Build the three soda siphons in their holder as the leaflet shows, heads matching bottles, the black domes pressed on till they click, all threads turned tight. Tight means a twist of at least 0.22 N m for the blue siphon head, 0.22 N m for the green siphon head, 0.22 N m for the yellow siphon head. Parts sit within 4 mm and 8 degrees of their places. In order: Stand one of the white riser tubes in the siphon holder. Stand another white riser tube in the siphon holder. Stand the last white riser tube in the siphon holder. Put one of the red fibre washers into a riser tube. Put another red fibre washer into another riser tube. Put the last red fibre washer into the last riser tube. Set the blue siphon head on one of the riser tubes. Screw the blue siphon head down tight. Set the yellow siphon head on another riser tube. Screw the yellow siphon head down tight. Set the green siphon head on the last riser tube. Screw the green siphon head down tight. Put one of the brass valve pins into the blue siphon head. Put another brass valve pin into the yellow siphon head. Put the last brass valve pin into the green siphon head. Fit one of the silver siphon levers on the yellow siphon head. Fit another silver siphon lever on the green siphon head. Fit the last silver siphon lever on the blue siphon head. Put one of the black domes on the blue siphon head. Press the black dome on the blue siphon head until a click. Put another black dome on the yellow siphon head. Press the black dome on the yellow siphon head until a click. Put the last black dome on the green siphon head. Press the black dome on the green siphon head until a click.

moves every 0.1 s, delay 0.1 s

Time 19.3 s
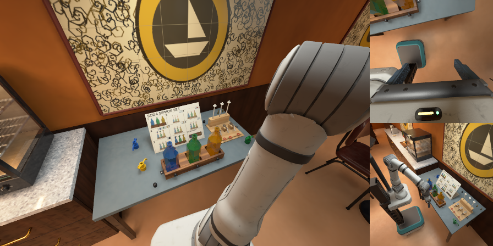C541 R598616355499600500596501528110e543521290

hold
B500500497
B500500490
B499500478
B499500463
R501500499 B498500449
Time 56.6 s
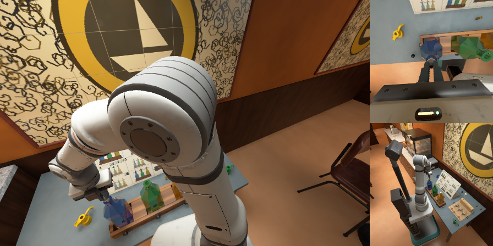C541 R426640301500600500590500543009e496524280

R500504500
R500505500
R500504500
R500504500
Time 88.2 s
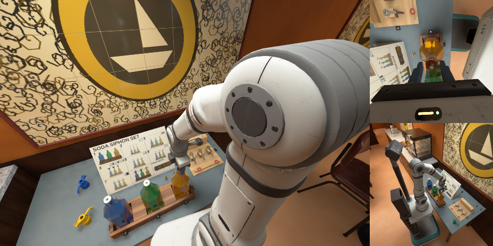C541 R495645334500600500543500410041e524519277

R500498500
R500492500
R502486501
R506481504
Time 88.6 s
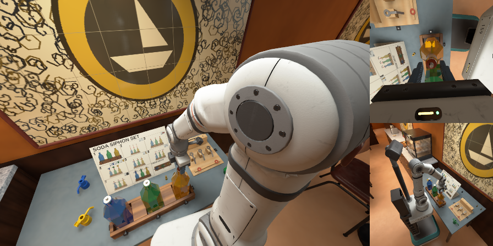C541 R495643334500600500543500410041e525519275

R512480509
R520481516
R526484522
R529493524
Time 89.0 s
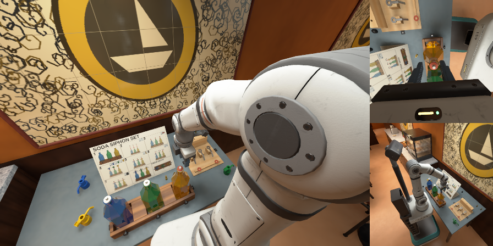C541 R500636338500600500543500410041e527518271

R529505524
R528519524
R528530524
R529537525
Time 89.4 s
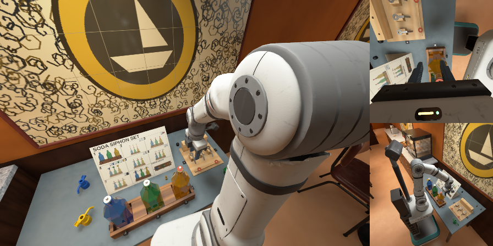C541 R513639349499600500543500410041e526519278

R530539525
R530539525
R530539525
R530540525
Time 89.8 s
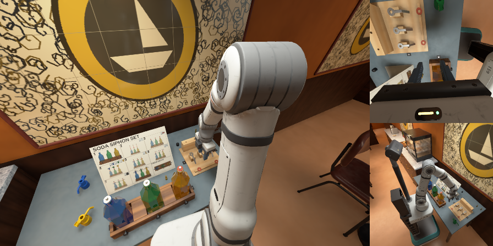C541 R525654359499600499543500410041e526522299

R529540525
R529539525
R529539525
R530539525
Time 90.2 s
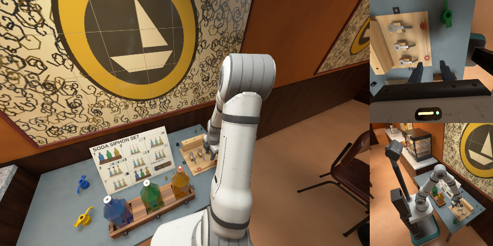C541 R538671370499600500543500410041e532531320

R530539524
R529538524
R526537522
R519534517
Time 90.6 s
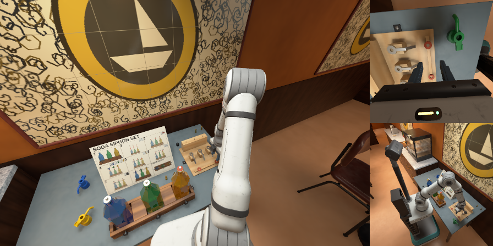C541 R550687380499600500543500410041e541544337

R512530510
R506524505
R503518502
R501510500
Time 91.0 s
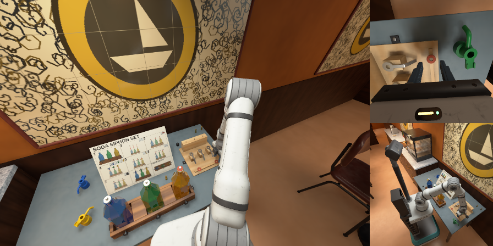C541 R555699384500600500543500410041e546555346

R500504500
hold
hold
hold
R500504499
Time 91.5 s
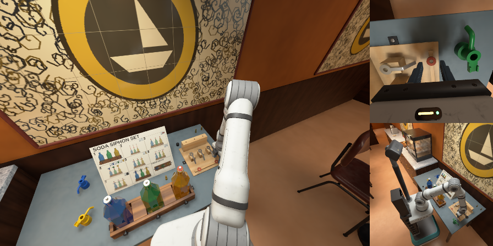C541 R555701384500600500543500410041e546557348

R500509499
R500514500
R499514500
R499509500
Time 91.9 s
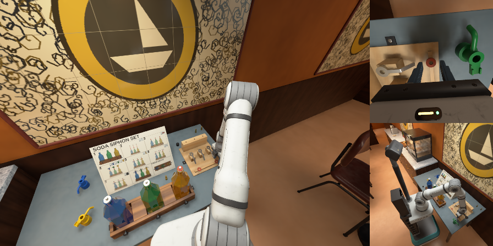C541 R555704384500600500543500410041e547559350

R500503500
hold
R500500500500500500479
hold
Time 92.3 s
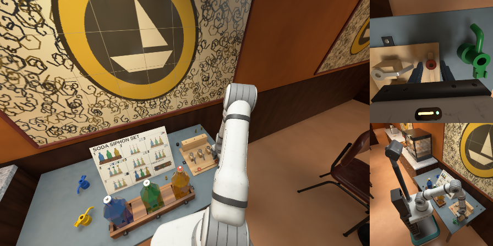C541 R555707384500600500543500410041e547561351

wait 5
R500500500500500500490
hold
hold
hold
hold
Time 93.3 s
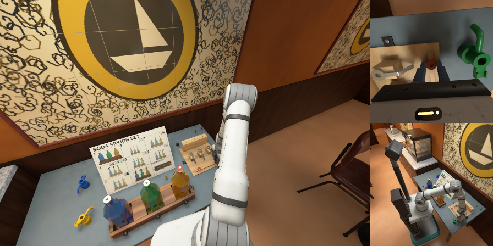C541 R555707384500600500543500410026e547561351

hold
R500493500
R500485499
R497475498
R492468497
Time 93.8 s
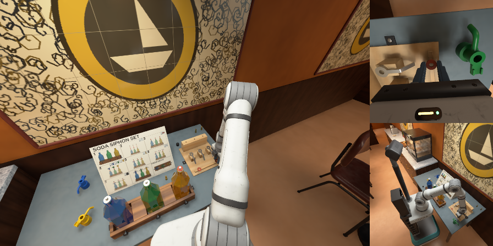C541 R555703384500600500543500410026e546559350

R482465493
R473466489
R466466486
R462464486
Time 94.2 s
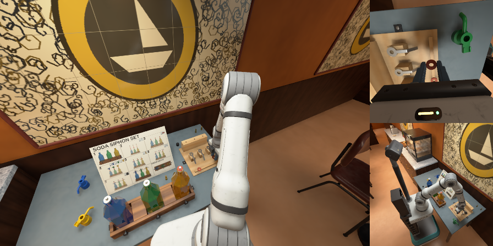C541 R546688381500600500543500410026e540548341

R461463485
R461464485
R462465485
R462464486
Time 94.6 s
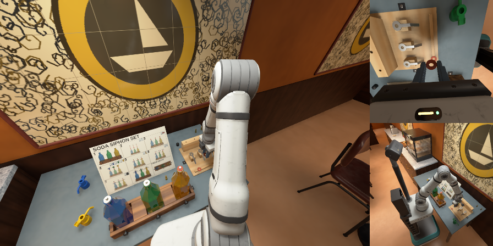C541 R530673375500600500543500410026e530536328

R462464485
R462464485
R462464485
R462464486
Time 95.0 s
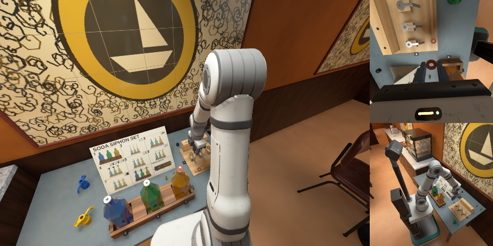C541 R514658368500600500543500410026e522527312

R461465484
R461466482
R461469478
R461473474
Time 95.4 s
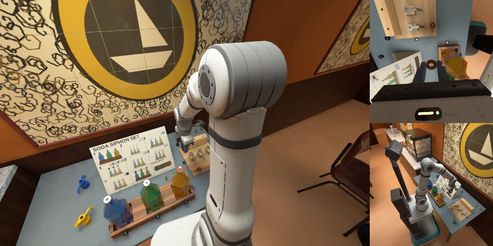C541 R498643361501600500543500410026e519522297

R461478469
R462483465
R464488462
R466493459
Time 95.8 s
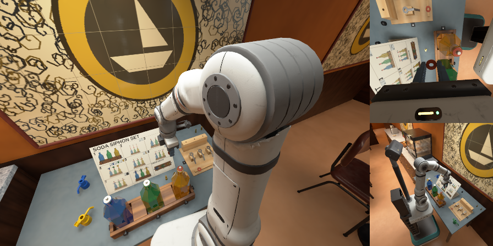C541 R482635347501600500543500410026e520520285

R467497457
R469499456
R472501459499500501500
R475502463
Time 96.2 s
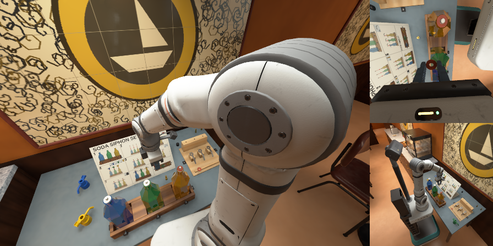C541 R469633329501600500543500410026e522519277

R480505471
R485509479
R490513488
R495515495
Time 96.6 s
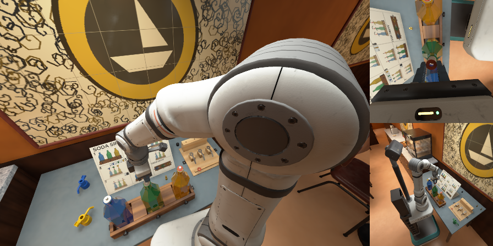C541 R461636318501600500543500410026e521519276

R498511499
hold
hold
hold
R500500500
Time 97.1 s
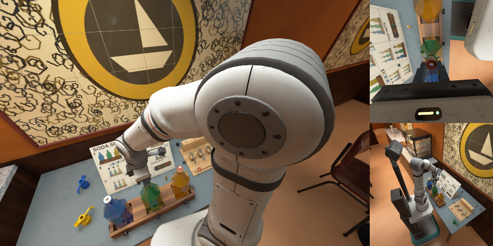C541 R460639317500600500543500410026e518519278

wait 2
R500501500
R500502500
R500504500
R499505500
R499505500
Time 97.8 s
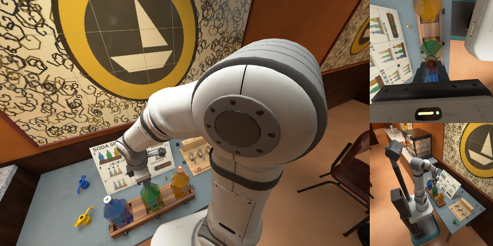C541 R460641317500600500543499410026e517519278

R500504500
R500504500
R500505500
R500505500
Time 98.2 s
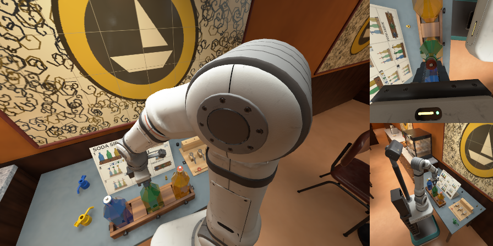C541 R460642317500600500543500410026e516519279

R500505500
R500505500
R500505500
R500504500
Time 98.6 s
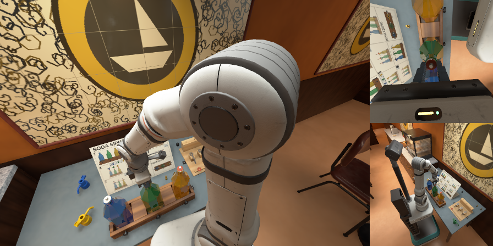C541 R460645317500600500543500410026e514520280

R500500500
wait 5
R500500500500500500515
hold
hold
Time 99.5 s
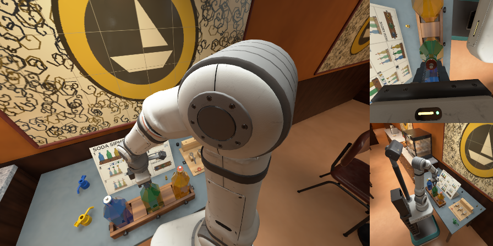C541 R460645317500600500543500410026e514520281

hold
hold
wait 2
R501495500
R501488500
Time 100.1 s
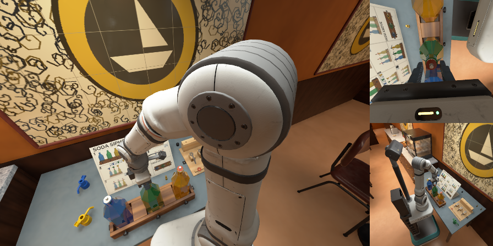C541 R460645317500600500543500410041e514520281

R502484504
R505483511
R509485522
R514488533
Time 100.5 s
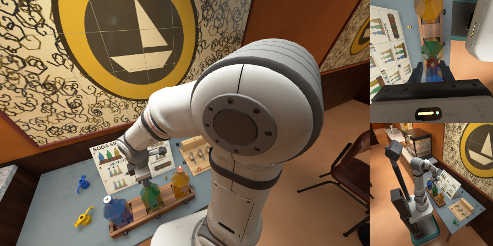C541 R461639319500600500543500410041e518519278

R518490543
R522491549
R526496549
R529504547
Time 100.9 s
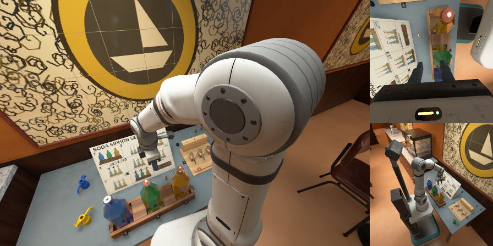C541 R468635336500600499543499410041e518519281

R532515541
R535526534
R536536525
R536542518
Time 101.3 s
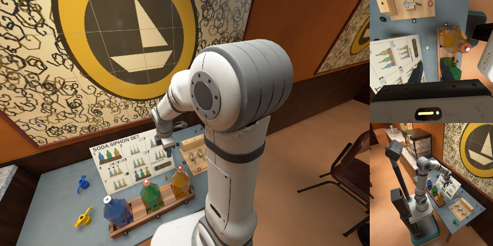C541 R481640353499600499543499410041e516521291

R535544514
R535544512
R535544512
R535544513
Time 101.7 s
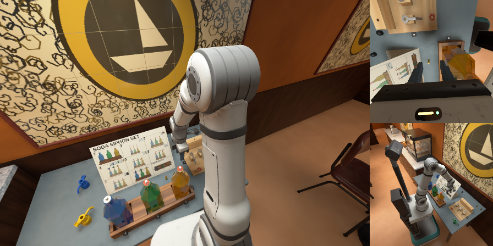C541 R496658360499600499543499410041e515525306

R535545513
R535544512
R535543512
R534542512
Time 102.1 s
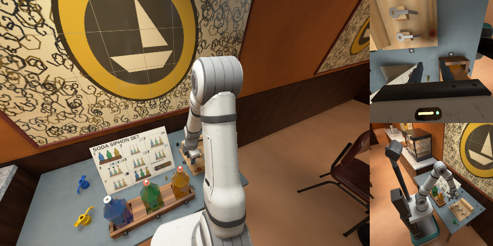C541 R510676365499600499543500410041e518534325

R529540510
R521537508
R512531504
R505524502
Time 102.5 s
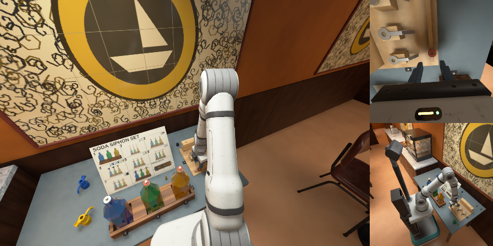C541 R522693369499600499543499410041e524546341

R501515501
R500507500
hold
hold
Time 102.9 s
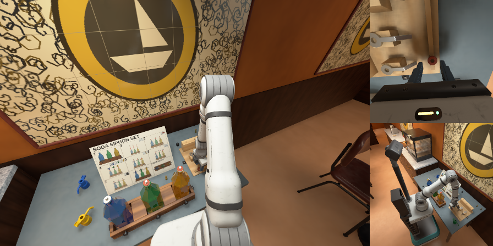C541 R524701370500600499543500410041e525552346

hold
R501504499
R501509498
R501513498
R501514499
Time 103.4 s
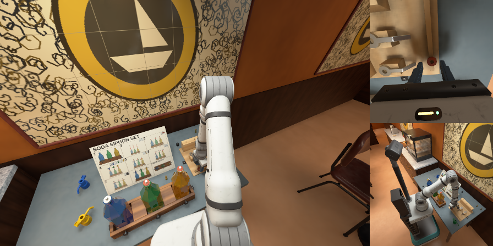C541 R524703370500600500543500410041e525553348

R501509499
R500503500
hold
R500500500500500500479
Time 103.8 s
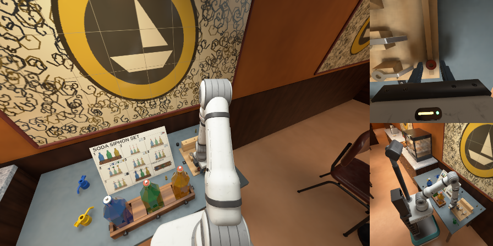C541 R524706369500600500543500410041e525556350

hold
hold
hold
hold
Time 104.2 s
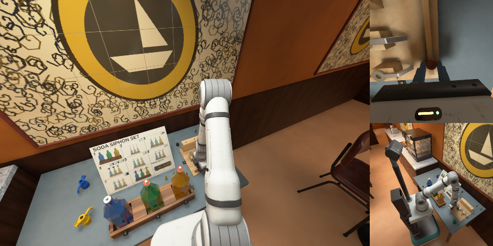C541 R524707369500600500543500410026e525557350

hold
hold
R500500500500500500490
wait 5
R500493500
R499484500
R496473498
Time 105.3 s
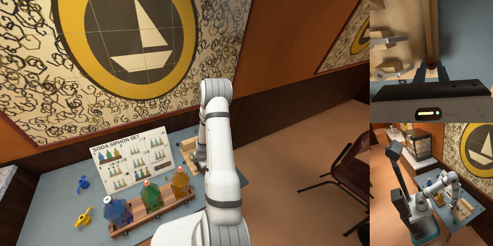C541 R524705369500600500543500410026e525556349

R492465497
R482459495
R473457493500500500500
R467457491
